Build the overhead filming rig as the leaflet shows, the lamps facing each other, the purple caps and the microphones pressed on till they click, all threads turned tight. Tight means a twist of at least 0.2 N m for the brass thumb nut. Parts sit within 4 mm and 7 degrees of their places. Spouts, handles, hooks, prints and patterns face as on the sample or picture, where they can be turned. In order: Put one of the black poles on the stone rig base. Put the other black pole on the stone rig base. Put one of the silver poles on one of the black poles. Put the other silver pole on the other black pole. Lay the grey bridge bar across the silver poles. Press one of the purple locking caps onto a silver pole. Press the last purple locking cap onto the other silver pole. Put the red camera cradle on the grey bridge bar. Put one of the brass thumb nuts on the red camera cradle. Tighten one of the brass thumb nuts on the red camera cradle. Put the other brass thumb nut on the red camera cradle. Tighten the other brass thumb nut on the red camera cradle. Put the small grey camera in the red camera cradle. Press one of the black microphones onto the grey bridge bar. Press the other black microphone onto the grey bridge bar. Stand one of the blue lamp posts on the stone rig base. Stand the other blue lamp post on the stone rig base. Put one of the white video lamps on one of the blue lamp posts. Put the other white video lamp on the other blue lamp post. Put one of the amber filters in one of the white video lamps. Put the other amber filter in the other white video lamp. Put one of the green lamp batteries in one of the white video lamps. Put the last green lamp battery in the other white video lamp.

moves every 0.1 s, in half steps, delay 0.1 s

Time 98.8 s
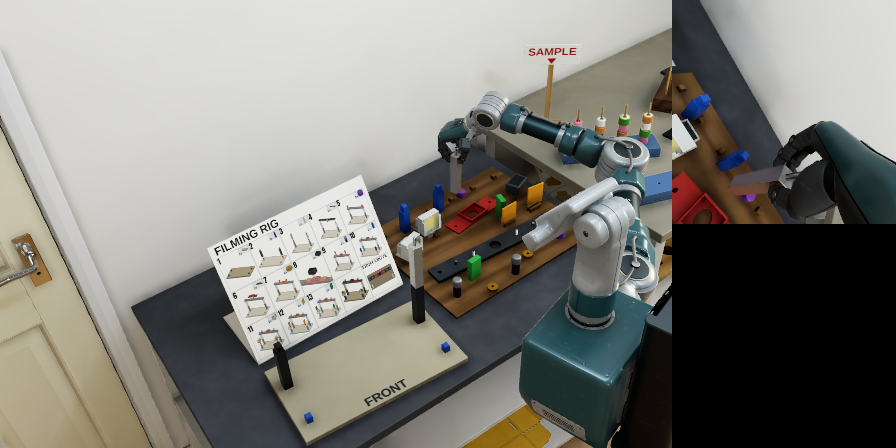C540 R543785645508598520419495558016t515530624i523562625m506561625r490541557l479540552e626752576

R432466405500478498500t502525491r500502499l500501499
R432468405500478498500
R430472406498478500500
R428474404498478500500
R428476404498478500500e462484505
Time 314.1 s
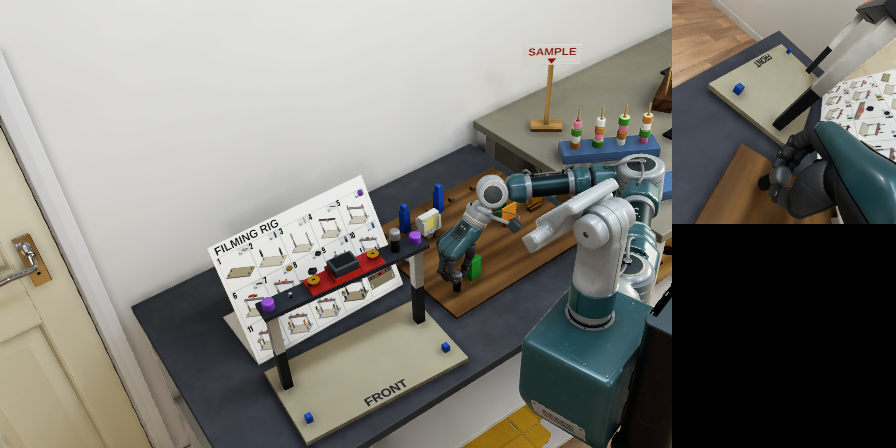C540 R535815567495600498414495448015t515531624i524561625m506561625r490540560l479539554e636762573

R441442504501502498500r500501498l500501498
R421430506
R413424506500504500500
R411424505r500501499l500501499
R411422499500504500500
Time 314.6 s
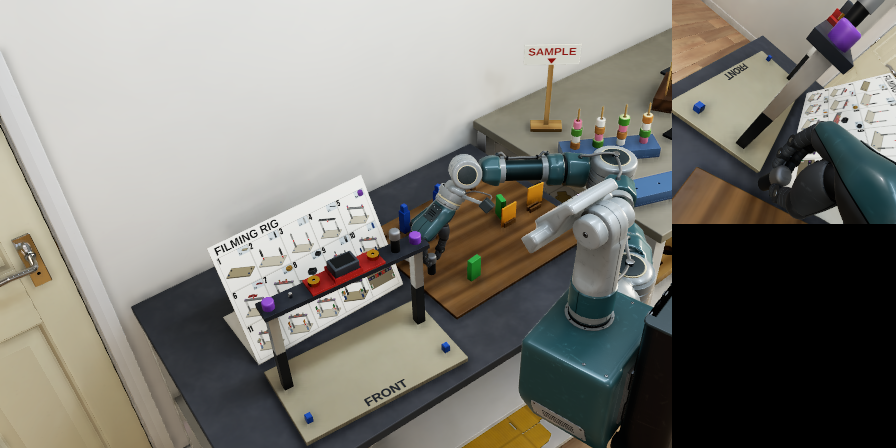C540 R518799569496600498414496450015t515531624i524561625m506561625r490541558l479540552e622759578

R409424491e411464507
R411424482r499501499l500501499e412460500
R412426474502502500500e412460494
R414428465e413460488
R416428456500502500500e411460482
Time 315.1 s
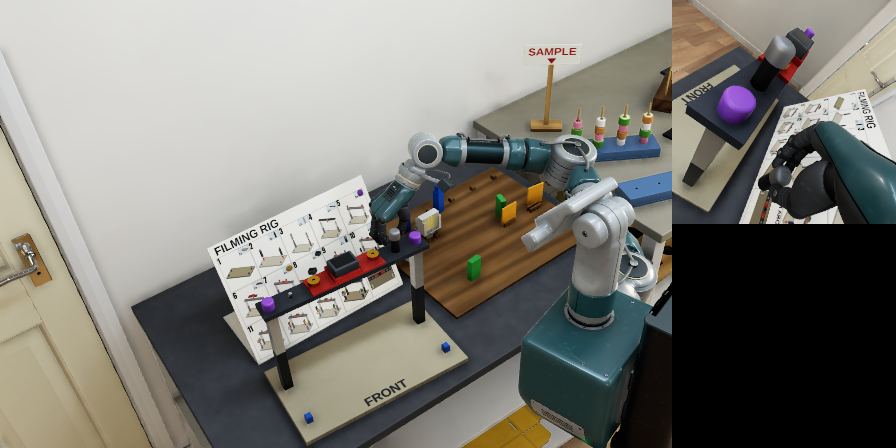C540 R495780566497600498413497452015t515532624i524561625m506561625r490542556l478542551e599750579

R418430450500502500500e416462477
R421434443e415462471
R424434438e418460466
R424438432e420460459
R426440429500502500500e421462453
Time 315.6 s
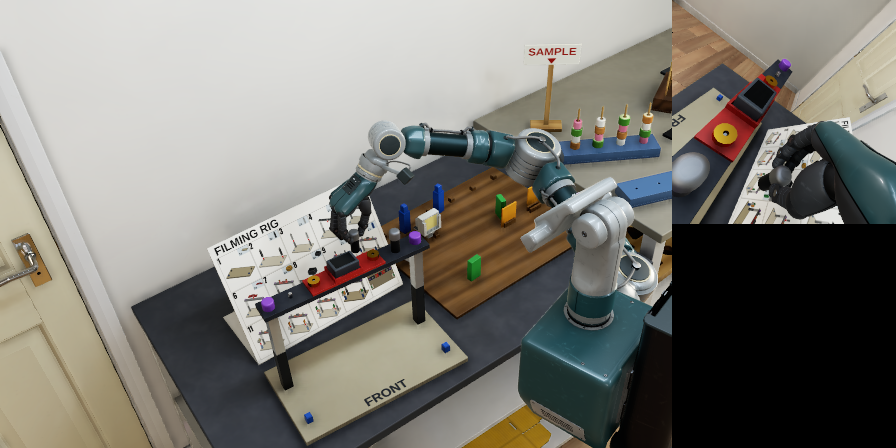C540 R475763552497600498412497452015t515532624i524561625m506561625r490542556l478542551e576739572

R425444425e419464445
R426446423e420466439
R429452418e421470435
R430458414e423474428
R435470409e427480427
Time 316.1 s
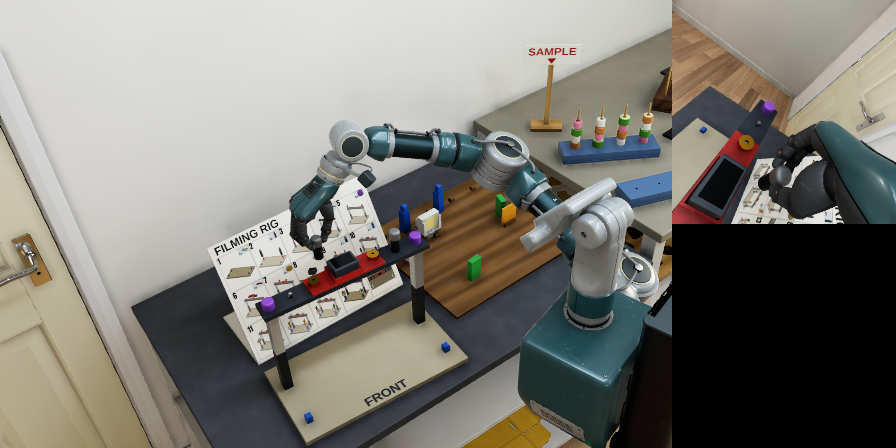C540 R457750533498600498412497453015t515532624i524561625m506561625r490542556l478542551e556729558

R440482403500500500500e433486426
R450494411e445494435
R462502429
R479512456
R491520480500502500500
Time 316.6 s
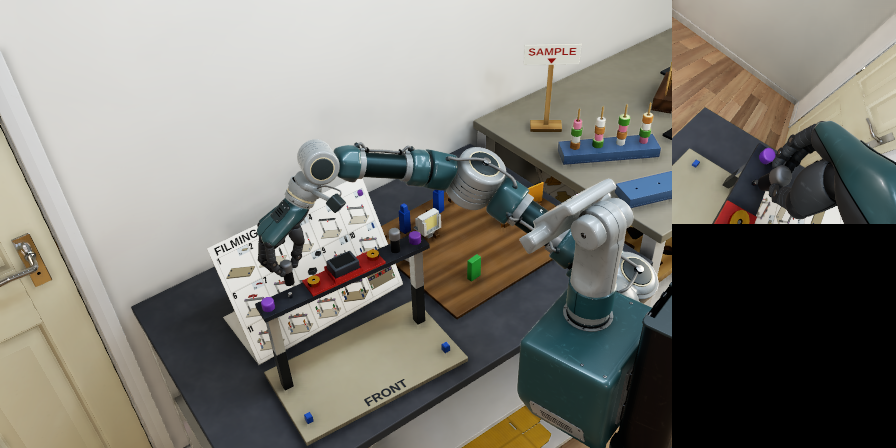C540 R444747513499600498412498453015t515532624i524561625m506561625r490542556l478542551e542726541

R499522496
hold
hold
hold
R503500497
hold
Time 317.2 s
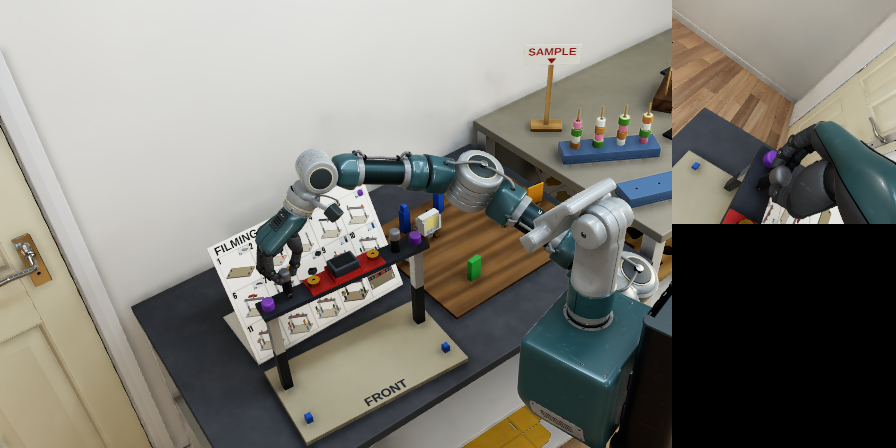C540 R443751512499600498411498454015t515532624i524561625m506561625r490542556l478542551e541727541

R502502500
R504504499504500501500
R504508499
R504510499504502501500
R502512500
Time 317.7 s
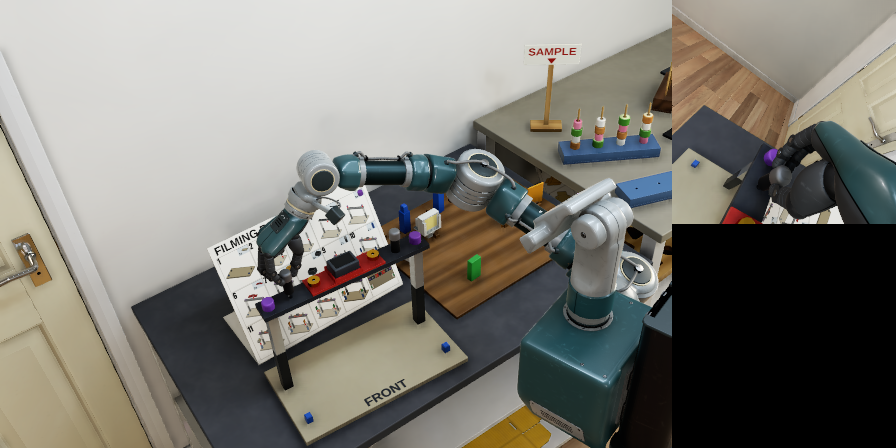C540 R443752512498600499411498454015t515532624i524561625m506561625r490542556l478542551e541727542

R501510498
R501508498
hold
hold
hold
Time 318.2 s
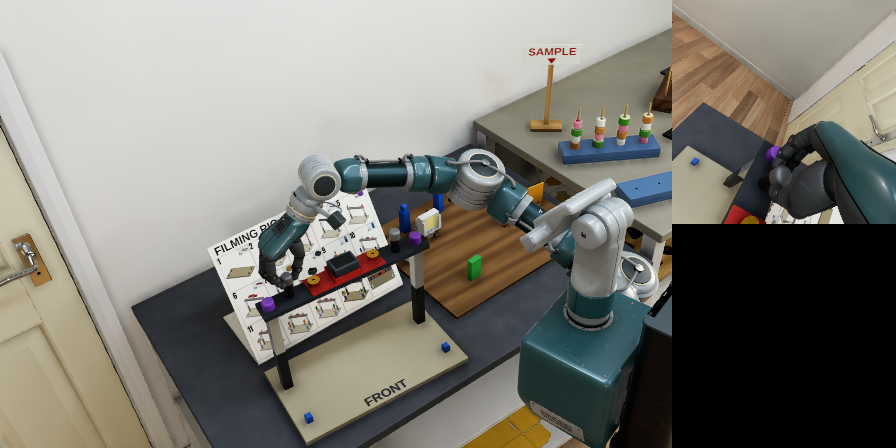C540 R443754512498600500411498454015t515532624i524561625m506561625r490542556l478542551e542728543

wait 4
R503506495t504530487i496484494m499485493r500501500
R505514495500498500500t504531487
R503518495t504531486i497483493
R501518498
R501520498
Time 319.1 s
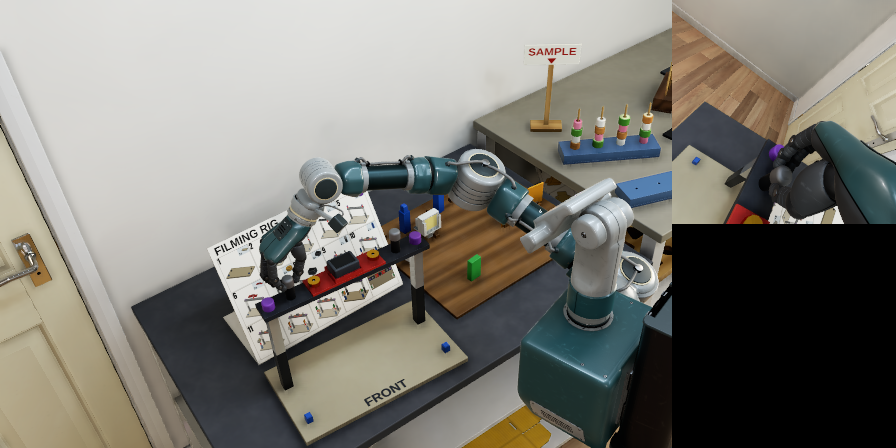C540 R444756512498600500411498454014t515532624i523561625m506561625r490543556l478542551e542729544

R501526498
R500532498501500498500e501508504
R500536498i497485495m499484493
hold
hold
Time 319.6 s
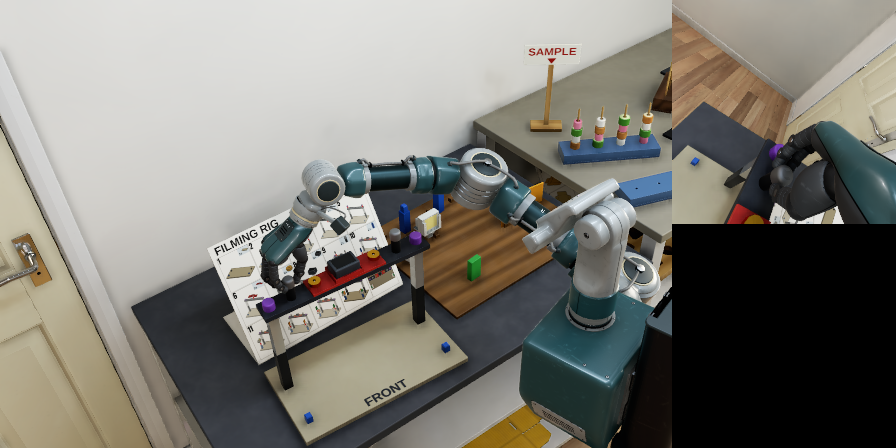C540 R444757512496600500411497454014t515532623i524561625m505561625r490543556l478542551e543729544

hold
hold
R500518498
R500504498t503523491i498488496m501488495
R499502496t501508498i499496499m501496499
R501502496t500499500i500501500m499500500
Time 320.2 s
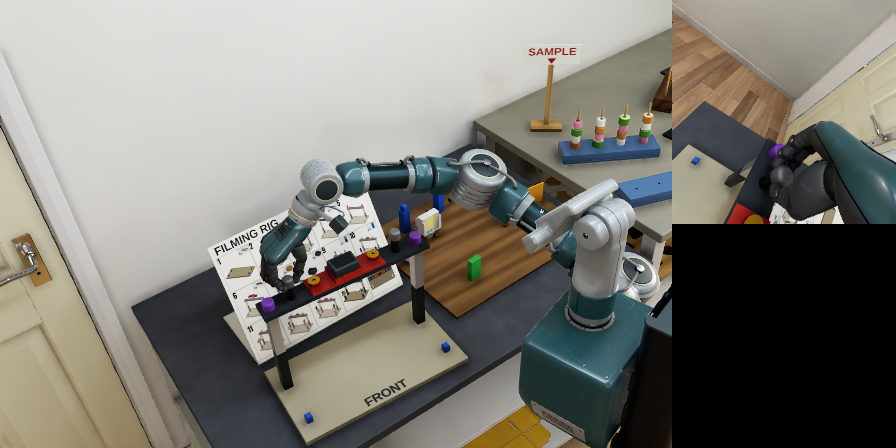C540 R444756512498600500411498454014t515532624i524561625m505561625r490543556l478542551e542729544

R503500495m499501500
Rt500499500i500502500m499502500
R501498498t500499500i500502500m500502500
R501494498t500495500i500506500m500506500r500499501l500499501
R501476496t501494500i500506500m501507500r500500503
R503458497m502505500r500498506l501498505
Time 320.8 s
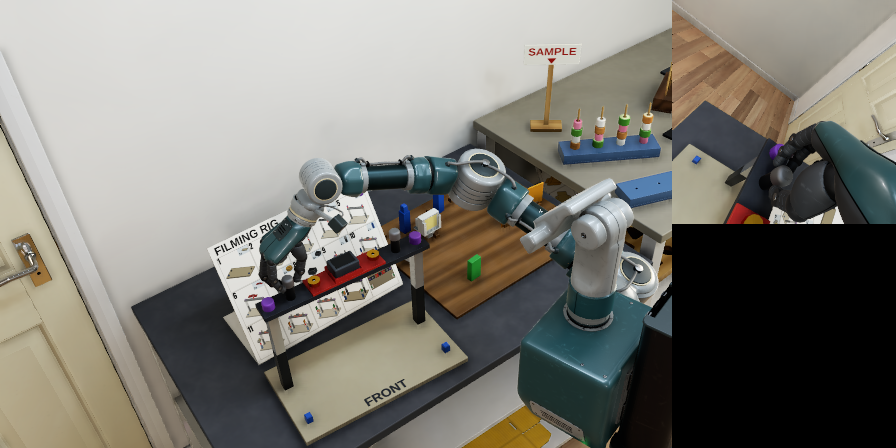C540 R444756512498600500411499454022t514528624i524565625m504565625r490543556l478542551e542728543

R510452506500506500500t501498500r500499503l501499504
R521460520500510500500r500497504l501499506
R540470548500518500500r500498504e543476535
R560476570500522500500t500498501i500502500m500502500l500499504e569476556
R572488586498526500500l500500502e582484567
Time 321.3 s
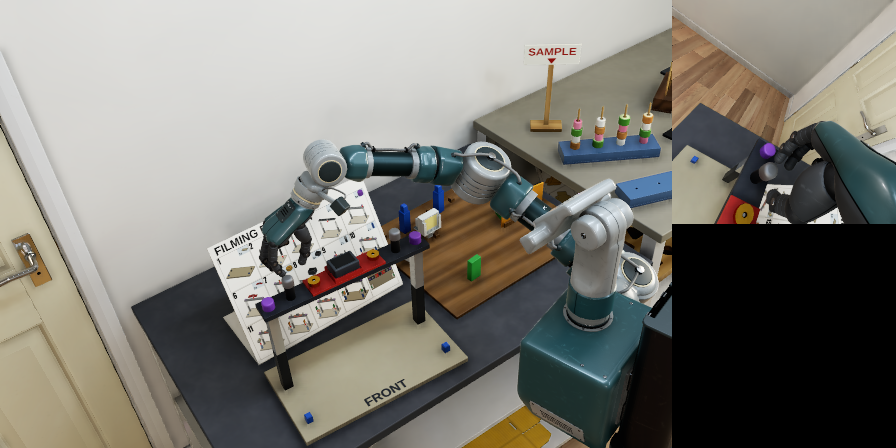C540 R448746516498600501409499459031t515524624i524570625m506570625r490540563l479540558e546724545

R575498589499526502500t500498500i500502500r500501501e584494566
R571508590500526500500r500501501l501500500
R570514588500524500500
R566524589500524500500
R564530589500522500500e578516543
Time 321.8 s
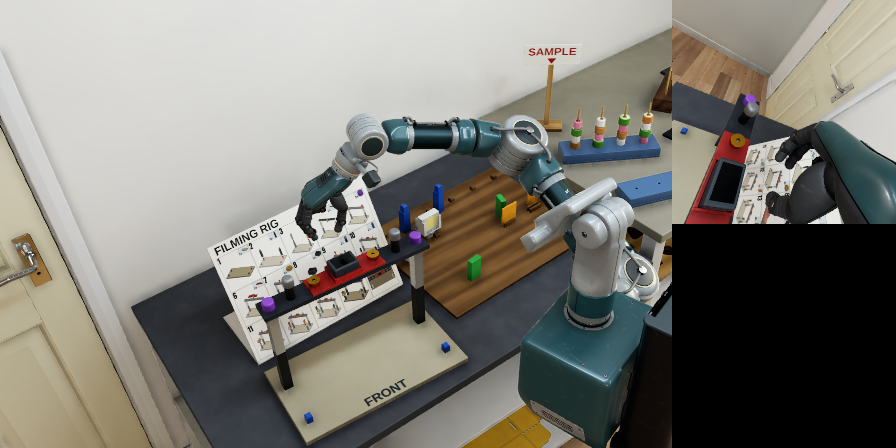C540 R465746539497600500402497481035t515521624i524572625m506572625r490540566l479539559e567722561

R563534590500522500500e575516538
R562536588500520500500e572520534
R560540588502520500500
R558542589502520500500
R558544589500520500500
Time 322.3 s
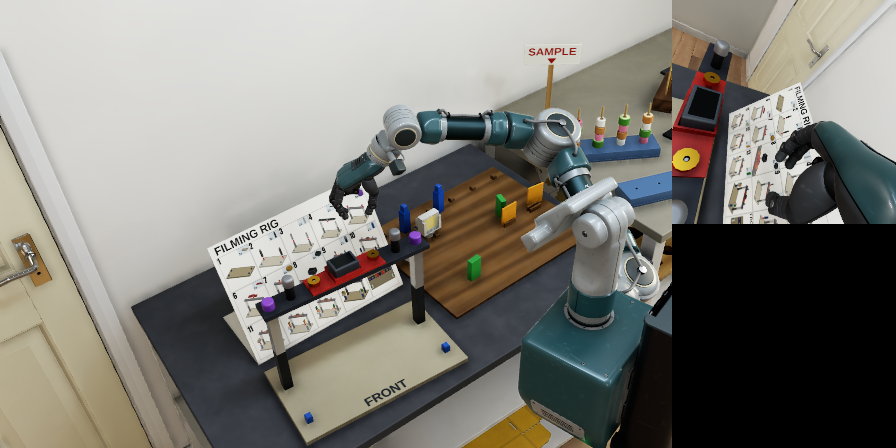C540 R481755563496600500400496500036t515521624i524572625m506572625r490540566l479539559e587727571

R556544587500520500500e560530519
R556544587500520500500e557526513
R556544587502520500500e554528512
R556546587500522500500e550532511
R556546587500522500500e545532510
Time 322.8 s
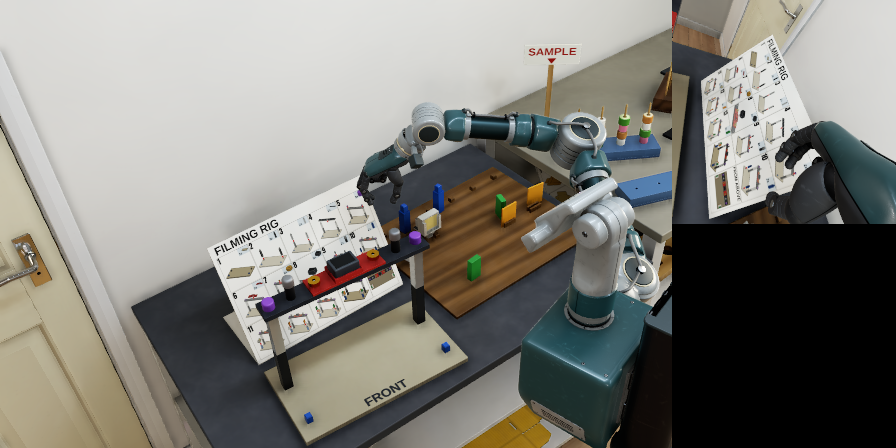C540 R495766586496600501402496517036t515521624i524572625m506572625r490540566l479539559e602734575

R556546587500522500500e543530506
R556548587502522500500e538528505
R556548587502522500500e532528505
R554546588502524500500e528528504
R554546590500526500500e525522500
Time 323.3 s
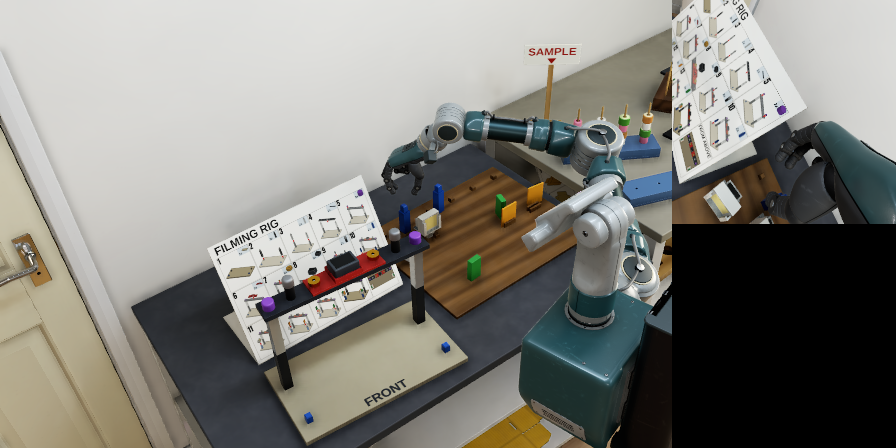C540 R509779609496600502407496536036t515521624i524572625m506572625r490540566l479539559e612741577

R554546588500528502500
R554546588500530502500
R556546587502532500500
R554548588502534500500
R551548584502534500500e495514503
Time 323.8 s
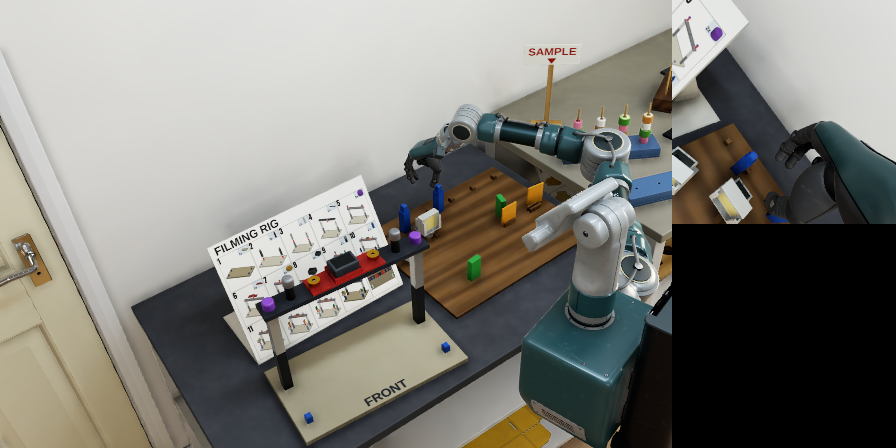C540 R523791632496600502419496558036t515521624i524572625m506572625r490540566l479539559e617747577

R544544572502530501500
R536538555502524500500
R521532530502516500500
R509526510
R500514500
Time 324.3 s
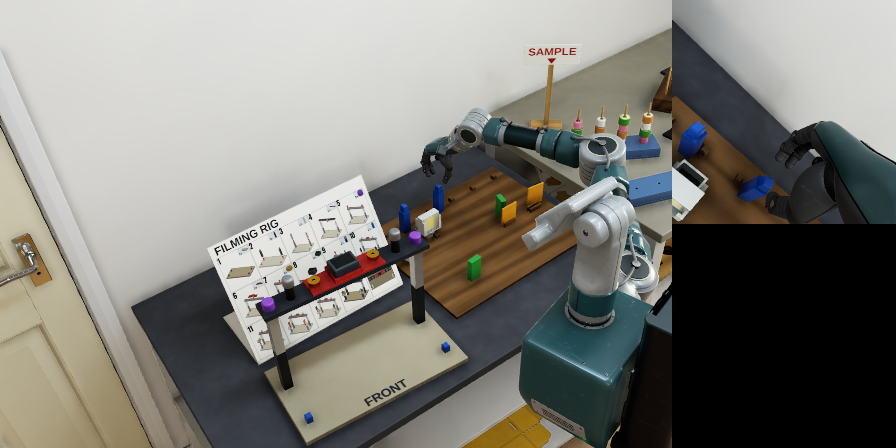C540 R533802649497600503434495575036t515521624i524572625m506572625r490540566l479539559e616750578

hold
R499498496
hold
hold
hold
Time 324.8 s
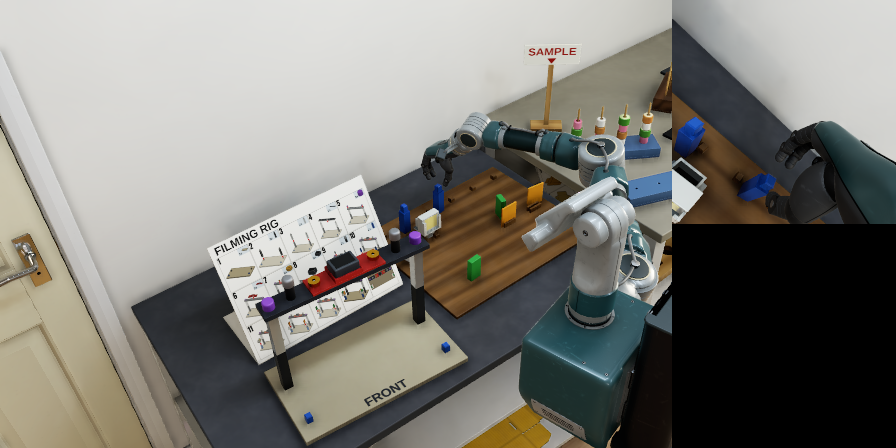C540 R533804650497600504435495575036t515521624i524572625m506572625r490540566l479539559e616751578

hold
R499496496
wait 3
R499516496i500499500
R501534496498500500500t500501500m500499500
R501550498
R501548498t500502500i500497500m500497500
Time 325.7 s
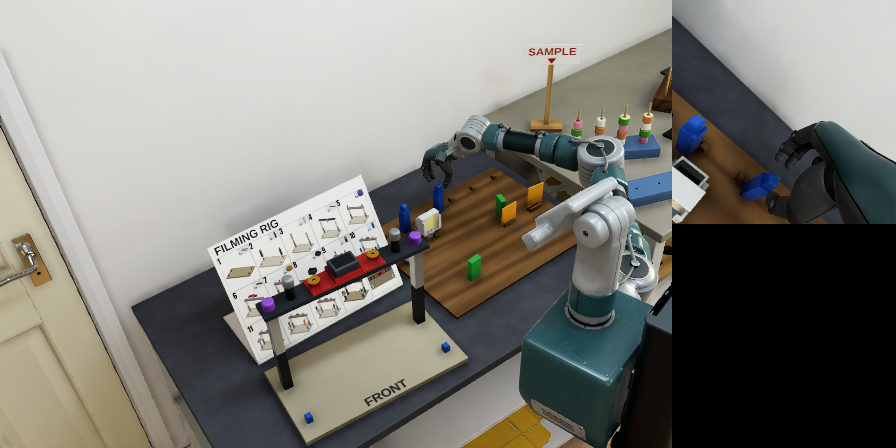C540 R533807650497600503435495575035t515522624i524572625m506572625r490540566l479539559e615752578

R499544496t500504500i500495500m500495500
R499534496i500495500m501495500
R500518498t500504500i500494500m501495500e494502499
R501506496t500503500i500494500m500495500
Rt500503500i500494500m500495500
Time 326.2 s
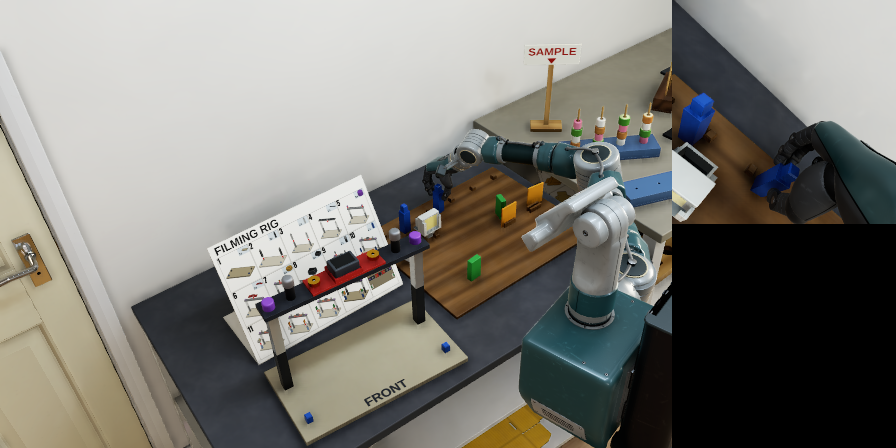C540 R533817650497600503435496576025t515526624i524566626m507566625r490540566l479539559e614756579

Rt500503500i500494500m500494500
Rt500499500i500499500m500494500
Rt500506499i499497499m500498499
Rt501517495i498493497m499495496r500500498l500500498
Rt502526492i498489496m499491495r500500497
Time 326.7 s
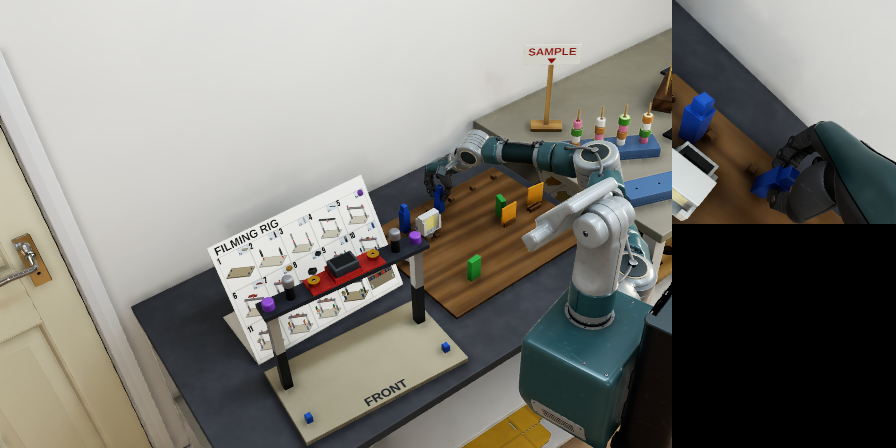C540 R533817650497600503435496576019t515526625i524560626m507560626r490540566l479539559e614755579

Rt503526491i498488495m499489494l501500497
R499488496i498486495m499488495r500500497
R499468496r500500497l501501498
R500458492500502502500l500500498
R505462485500504500500m500488495r500500497l500500498
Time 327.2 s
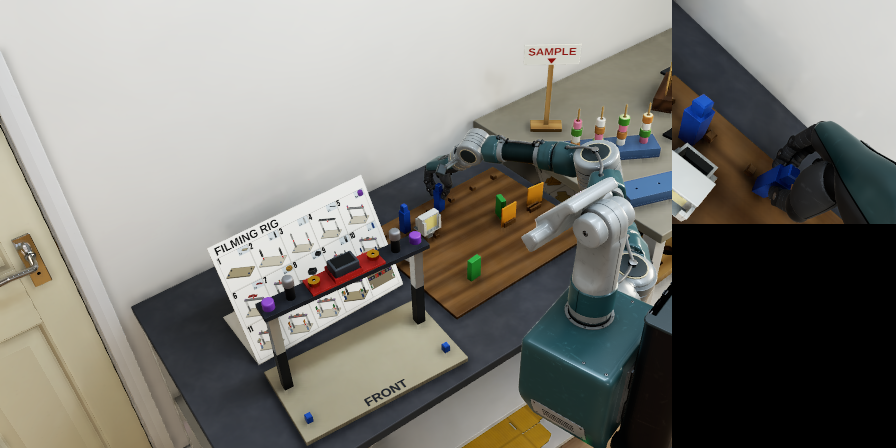C540 R533815650497600503435496576016t515529624i524560625m506561625r490540562l479540556e615755579

R512466464500500500500
R519460440500492500500r500501497l500501498
R525450416500482500500
R530448400500476498500
R528452393500470498500r500501499l500501498
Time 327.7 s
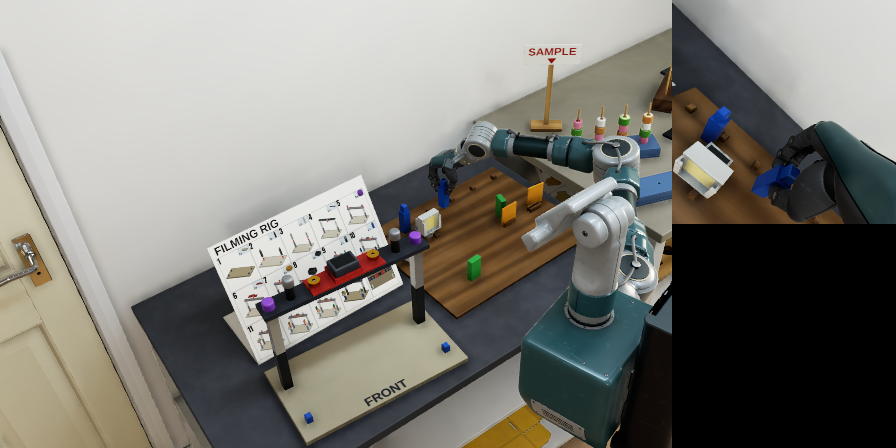C540 R536805639496600503432495573016t515529624i524560625m506561625r490541558l479540553e625752576

R523460388500466498500e570502473
R518468385498464499500e556504476
R511476380498462499500r499501499e548510478
R506486379498460499500e542512480
R502492378498460500500e535510481
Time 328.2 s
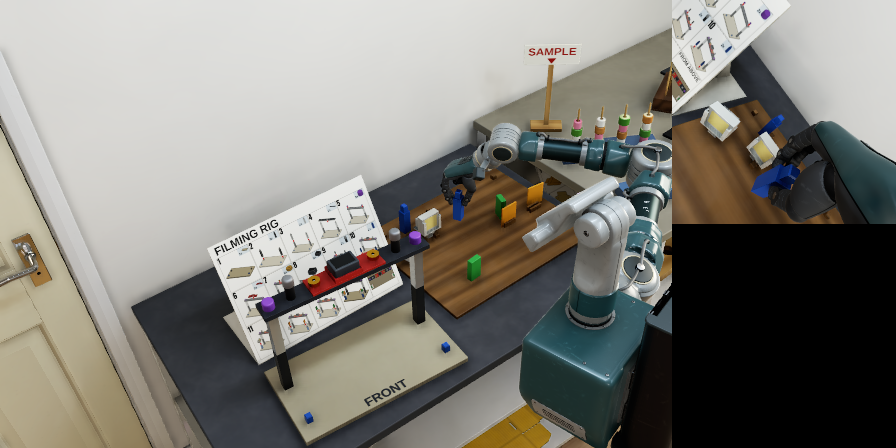C540 R542795612496600503414496551016t515529624i524560625m506561625r490542557l478541551e642753570

R498494379498460500500
R496498378498460499500
R493502376500460498500
R491506377500460498500
R488508380498460500500
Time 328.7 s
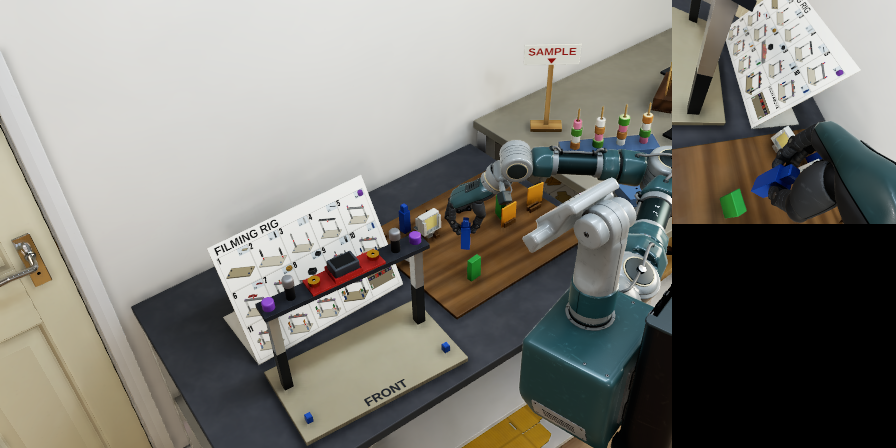C540 R542795582497600501402496519016t515529624i524560625m506561625r490542556l478541551e648755567

R484510380498462500500
R480510381498462500500
R478512382500462498500e467482518
R470514384500464498500e448476525
R463516388500466498500e431472529
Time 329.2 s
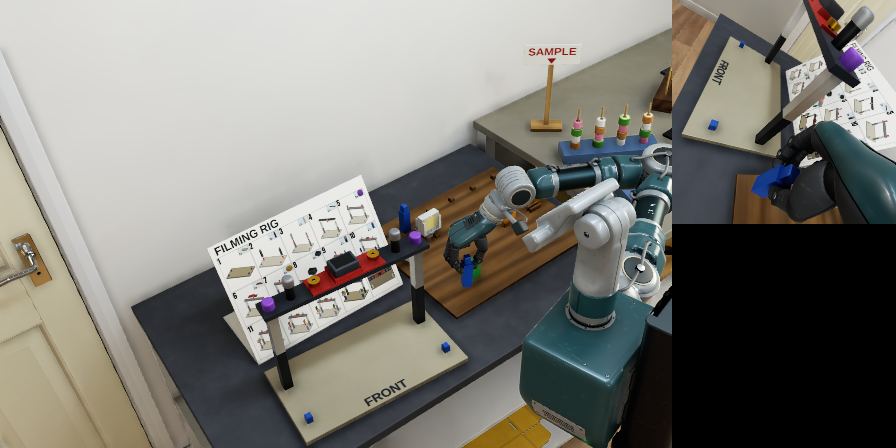C540 R538797552497600500401497485016t515529624i524560625m506561625r490542556l478541551e643753569

R452522392500470500500e411474532
R442526403500472500500e394476531
R443528417500476500500e395482525
R454526437500480500500
R472526459500488500500
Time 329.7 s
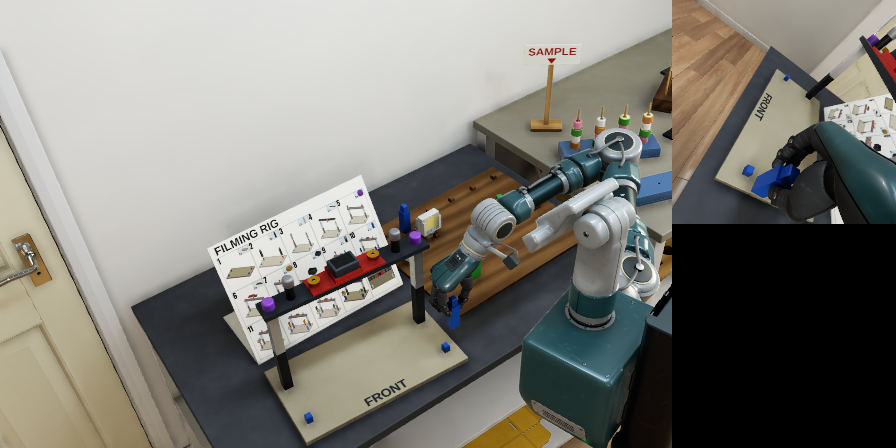C540 R526803527498600500408498460016t515529624i524560625m506561625r490542556l478541551e619746577

R487528480
R496524493498498500500
hold
hold
hold
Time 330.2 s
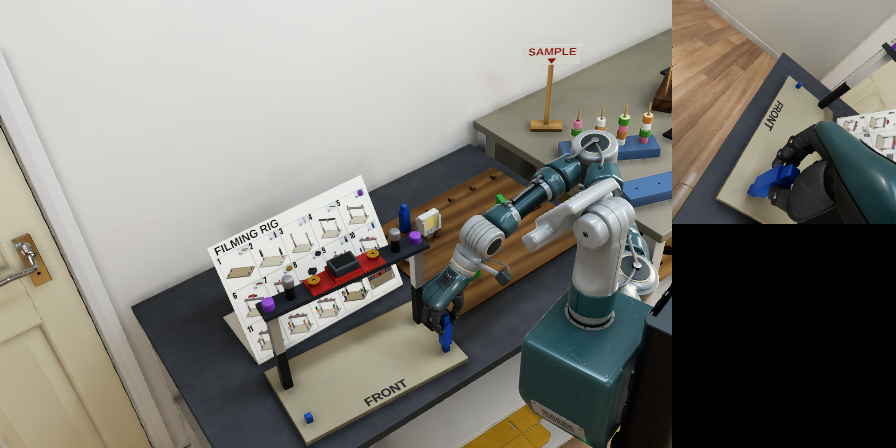C540 R522809522498600499411498455016t515529624i524560625m506561625r490542556l478541551e611748578

hold
R502504500500502500500
R500508500
R500510500498502500500
R500510498
R501510498
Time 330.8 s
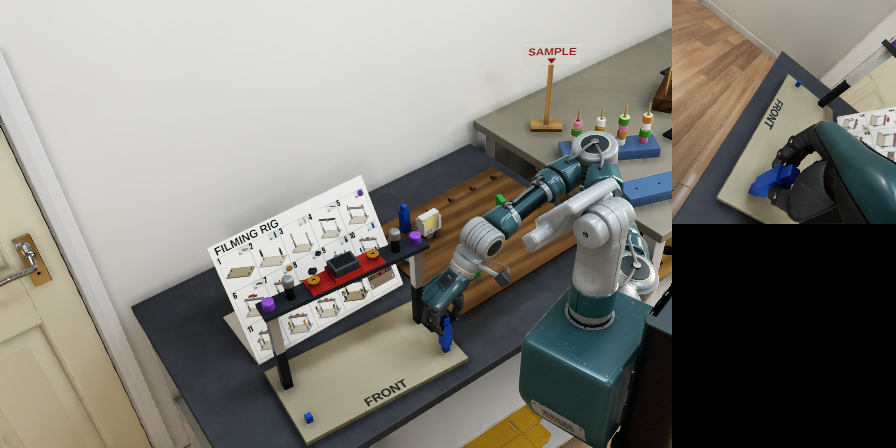C540 R522810522498600498410497456016t515529624i524560625m506561625r490542556l478541551e612748578

R501508498
R500504498
hold
hold
R500510498
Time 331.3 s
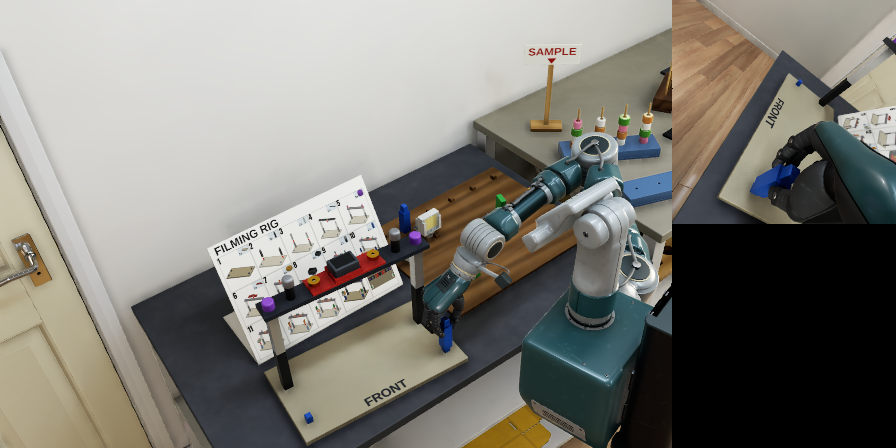C540 R522812522498600498410497456016t515529624i524560625m506561625r490542556l478541551e612749578

R501518496
R501522496
R501524498
R500524498
R500524498
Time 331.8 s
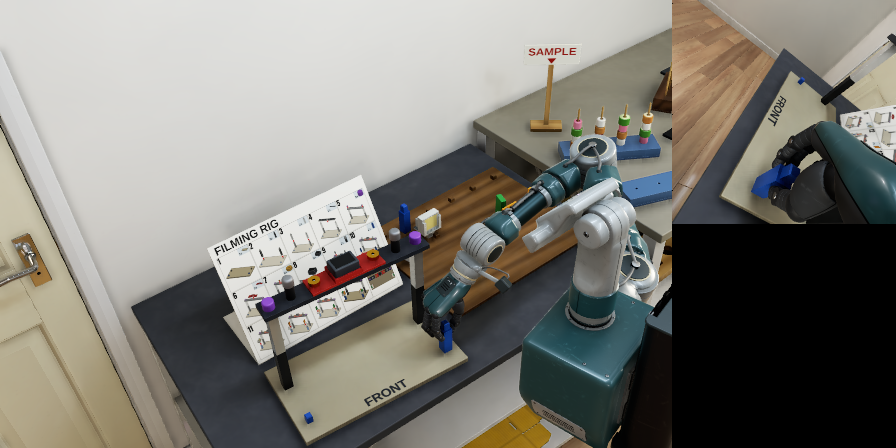C540 R522815522498600498410497456016t515529624i524560625m506561625r490542556l478541551e611751579

hold
R501512498
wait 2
R501506498
R501500498t503520494i498491497m500492496r500501500
R501498498t501507499i499497499m500497499
Rt500499500i500501500m500501500r500499500
